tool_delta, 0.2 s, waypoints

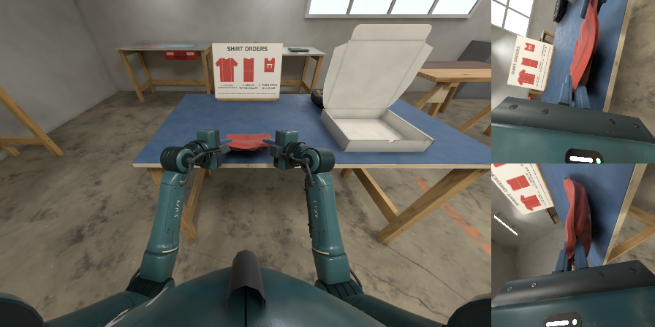R 73 326 466, -47 33 82, 0 93 -37, 7. L -60 324 464, 48 34 81, 2 92 -39, 6. Base. Head 0 42. Camera 424, 0 67 74, 100 0 0

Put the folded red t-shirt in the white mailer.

R500493500497500501497 L500493500497500499499 B500500500
